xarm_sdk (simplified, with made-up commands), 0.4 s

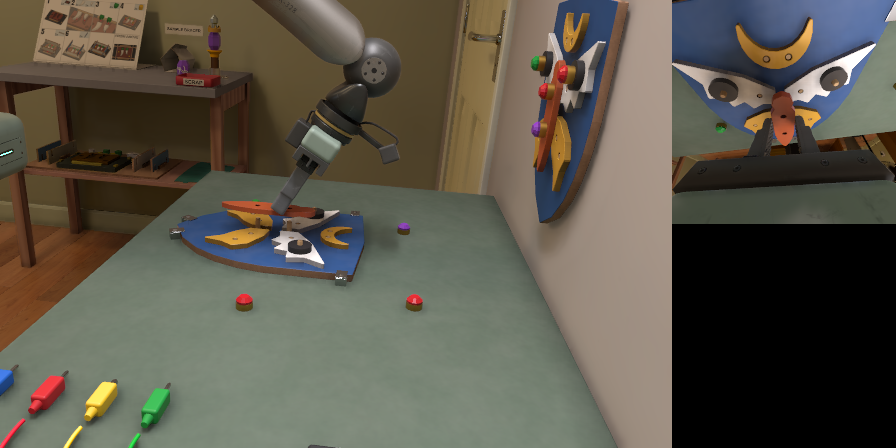R 587 75 62, -50 -7 -86, 3 -100 6, 30. Camera 727 -701 332, -7 93 -36, 99 10 6
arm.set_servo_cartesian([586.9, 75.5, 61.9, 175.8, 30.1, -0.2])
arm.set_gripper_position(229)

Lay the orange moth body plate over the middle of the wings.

arm.set_servo_cartesian([587.9, 75.6, 51.1, 176.3, 30.4, 0.1])
arm.set_gripper_position(186)
